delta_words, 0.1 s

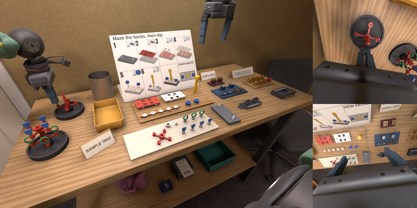R 229 124 624, 0 100 0, 88 0 48, 110. L -402 317 471, 0 100 0, 39 0 -92, 5. Camera 391, 0 58 81, 100 0 0

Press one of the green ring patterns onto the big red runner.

R right 0 tipaway 0 L left 1 down 4 away 2 tipaway 0 close 5
